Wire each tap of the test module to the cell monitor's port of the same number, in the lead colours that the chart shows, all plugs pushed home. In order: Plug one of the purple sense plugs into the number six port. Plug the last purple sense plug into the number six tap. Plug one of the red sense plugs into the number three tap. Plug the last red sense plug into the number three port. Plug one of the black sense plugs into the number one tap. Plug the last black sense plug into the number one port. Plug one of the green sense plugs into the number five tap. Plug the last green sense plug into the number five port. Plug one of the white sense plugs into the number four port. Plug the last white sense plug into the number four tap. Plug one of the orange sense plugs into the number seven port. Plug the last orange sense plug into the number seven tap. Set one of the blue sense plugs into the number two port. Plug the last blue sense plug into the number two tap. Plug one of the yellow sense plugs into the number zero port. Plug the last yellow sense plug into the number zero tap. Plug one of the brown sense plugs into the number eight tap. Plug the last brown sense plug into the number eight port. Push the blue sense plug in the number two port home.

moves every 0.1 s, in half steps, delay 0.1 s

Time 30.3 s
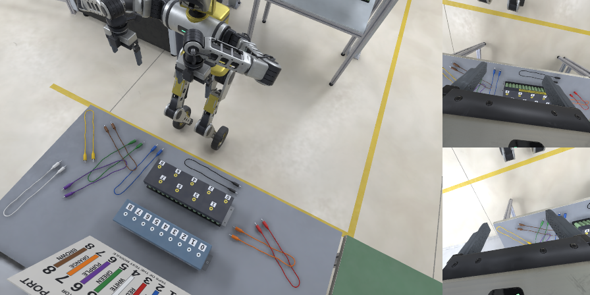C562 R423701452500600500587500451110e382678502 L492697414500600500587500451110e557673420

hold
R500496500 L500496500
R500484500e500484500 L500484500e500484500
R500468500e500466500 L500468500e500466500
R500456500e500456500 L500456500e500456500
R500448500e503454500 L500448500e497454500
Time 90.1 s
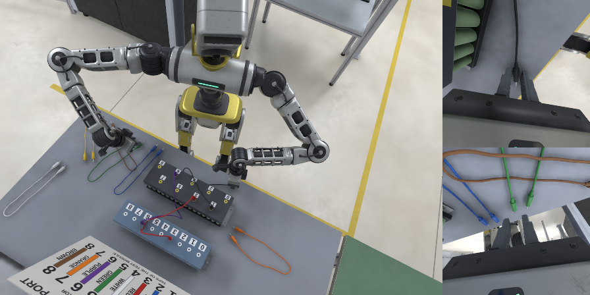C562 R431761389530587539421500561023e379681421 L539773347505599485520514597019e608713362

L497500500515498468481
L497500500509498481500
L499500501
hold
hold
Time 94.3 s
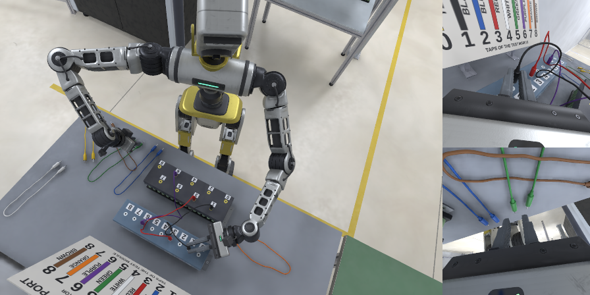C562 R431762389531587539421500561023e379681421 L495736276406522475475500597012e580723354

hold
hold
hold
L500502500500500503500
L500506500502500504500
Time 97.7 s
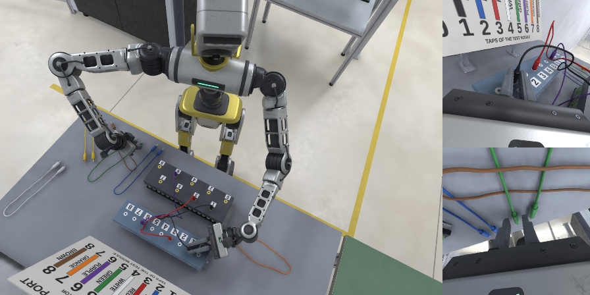C562 R431771389534586537426500567023e380684419 L495742276405521475475499597012e577726355

R499504501
hold
R499502501500502500476
hold
hold
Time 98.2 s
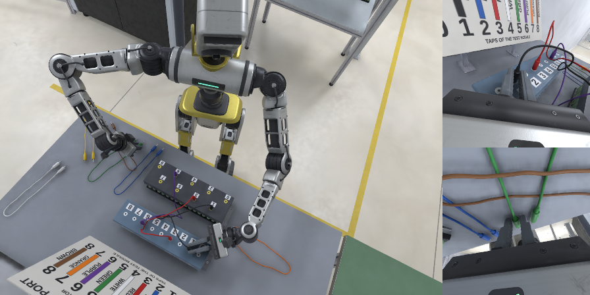C562 R431773389534586537427500568012e380684418 L495742276405521475475499597012e577726355

hold
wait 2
R504472498 L500498500500500500515
R508440494499500501500 L504498501500500500511
R516410482493500507500 L525492509
R526394472488500513500 L547482513499500499500
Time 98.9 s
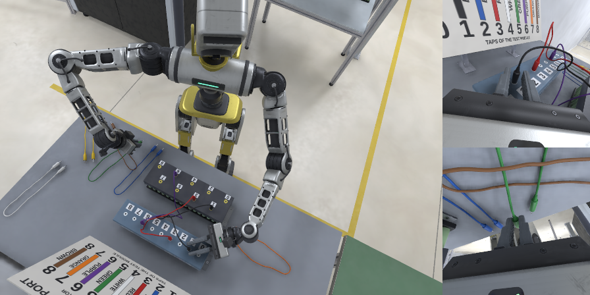C562 R432764388533587536427500568011e380683421 L496741277405521475475499597023e578726355

R535392461480500522500 L555462514490504493500
R541398451473500530500 L549444515478510488500
R548406441469502534500 L536438511459518477500
R553414435465502539500 L527440509442526469500
R559424429460502542500 L523448510436532466500e523456480
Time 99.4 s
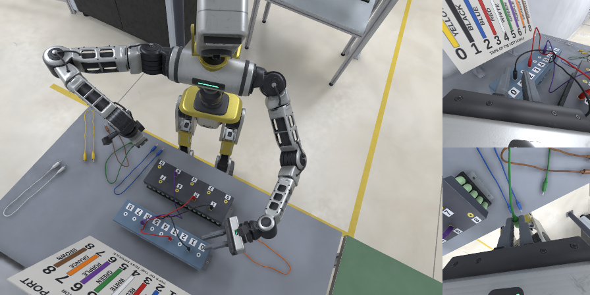C562 R444733373504600509428496569011e383671408 L509726280407530480490532594023e592719356

R561434423455502543500e580418373 L525456512435534468500e520458483
R565448419454502545500e608418371 L532466515436538469500
R568462416453502546500e635430377 L538476518438540471503
R571480416451502548500e659450387 L539484519438542473500
R572496417450502546500e672474405 L541494521438546473500
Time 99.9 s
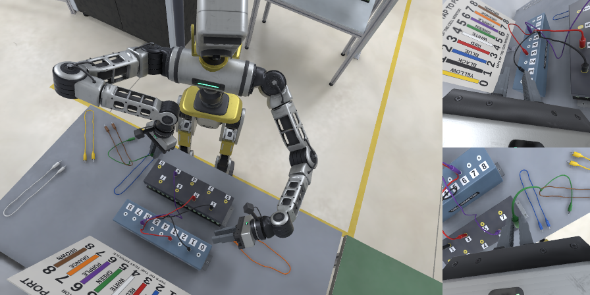C562 R462720350461586467431496573011e416651374 L518717285412547489534577553026e597710353

R571520421451500545500e675504423 L542504522439548475500
R566544427455500540500e666536442 L541510523441550476500
R555568442467500527500e633560461 L538518521442554477500
R540584458481498515500e595570475 L535524518444556479500
R521576476492498509500 L532530518445558480500
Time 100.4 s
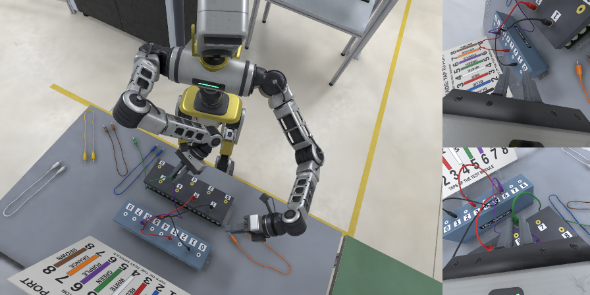C562 R478731333438555444433500574011e451658360 L528720290420561498560579489026e601707354

R508556491 L529536518447560481500
R500532500 L526540516450562484500
R499512501 L526542513451564485500
L523544513454566488500
L522546512456568489500
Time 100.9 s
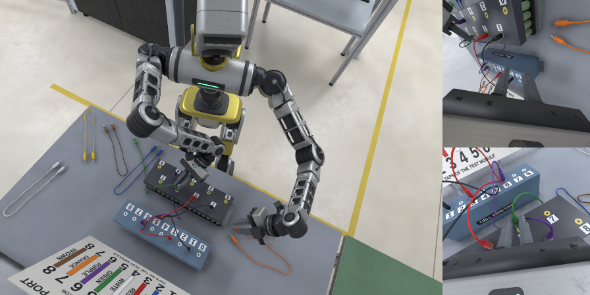C562 R480741331437552442432500573011e459667358 L536731294433574508543548423026e601707354

L522550512458570489500
L522552512460570491500
L520556510463572493500
L520562510466570496500
L516566509473560497500
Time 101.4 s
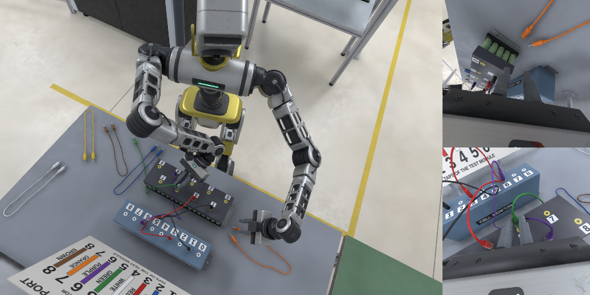C562 R480741331437552442432500573011e459667358 L542746298449584519483511402026e598709353

L512568508480546498500e490510499
L506560503490526499500e492510503
L503548500e493512502
L500526500
L500506500
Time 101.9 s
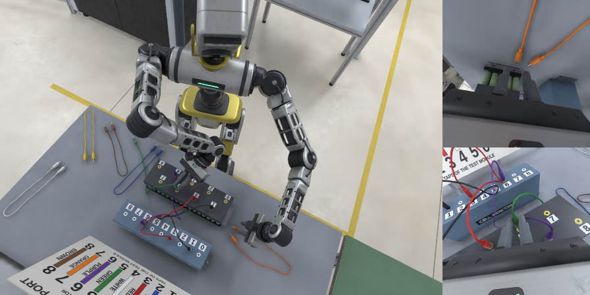C562 R480742331437552442432500573011e459667358 L544762299455587523456500410026e596712353

hold
hold
R500504500499500501500
R500508500496500502500
R501510501
R499508501
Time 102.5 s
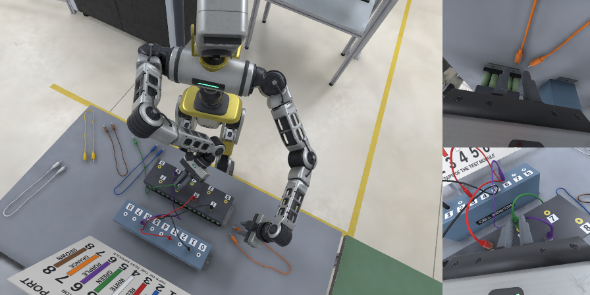C562 R480742331437551441432500573011e460668358 L544761299455587522456500410026e596712353

R499510501
R500512500
R500510500
hold
hold
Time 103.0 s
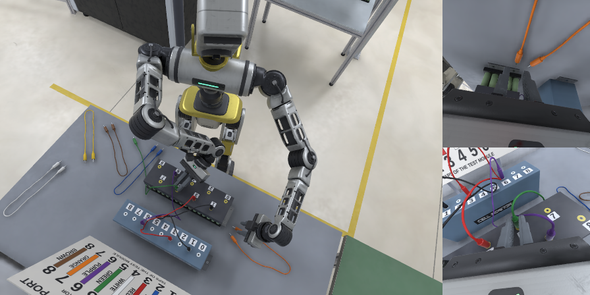C562 R480745331437550441432501574011e460670358 L544761299455587522456500410026e596712353

hold
hold
R500510500
R500516500
R500520500
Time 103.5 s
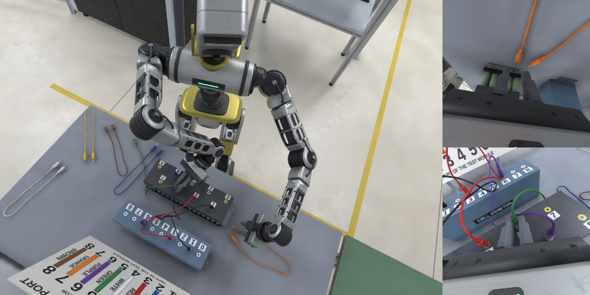C562 R480745331436550441432501574011e461670358 L544761299455587522456500410026e596712353

R500522500
R500518500
R500516500
R500518500
hold
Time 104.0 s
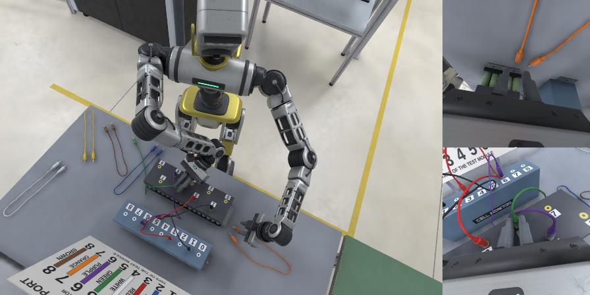C562 R480747331436548441433501574011e462672358 L544761299455587522456500410026e596712353

hold
R500508500
R500500500
hold
hold
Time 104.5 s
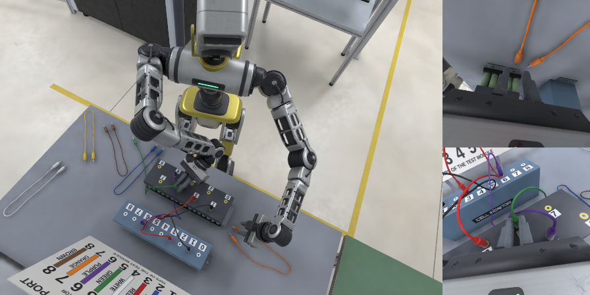C562 R480747331437550441432501574011e461671358 L544762299455587522456500410026e596712353

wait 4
R501498501
hold
hold
R501500501500500500515
R504496504500500500512
R518482516
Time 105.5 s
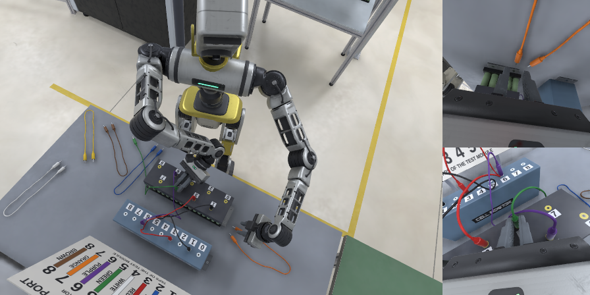C562 R480747331437550441432501574024e461671358 L544761299455587522456500410026e596712353

R530464527
R536434535501500501500
R533408535507500501500e508440512
R513408536520496505500e497412521
R488422537534494507500e485396532
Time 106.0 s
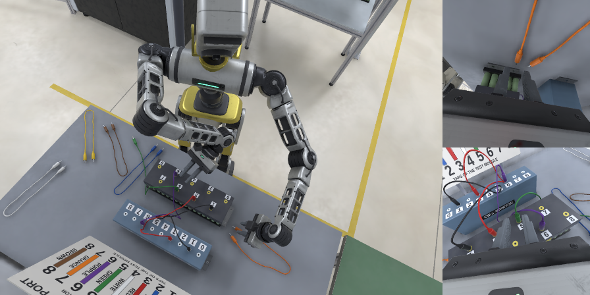C562 R488730339437553443432497573023e463658361 L544761299455587522456500410026e596712353

R456444549547490508500e459396539
R430466563556488507500e431410540
R417486568561484504500e404446532
R414498568567480501500e382482523
R416508567568478497500
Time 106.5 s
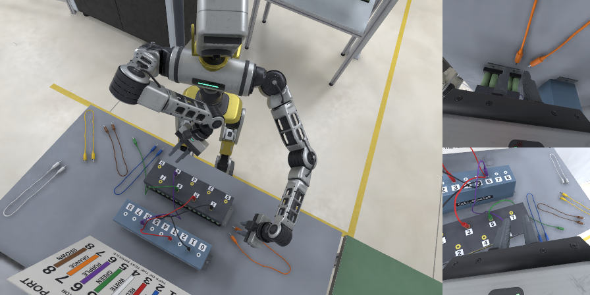C562 R472719355440572466424461552023e442639370 L544761299455587522456500410026e596712353

R417514565568476494500
R420522565566472490500
R424528563564470485500
R425536562561470483500
R427544560558470480500
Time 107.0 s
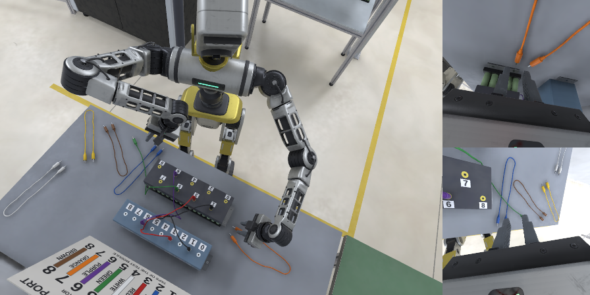C562 R450724373452588502412452501023e407649381 L544761299455587522456500410026e596712353

R432554557555468475500
R435564554552468472500e421564569
R437574551547472472500e438562565
R444582547540476471500e448570563
R458588535529482477500e465574544
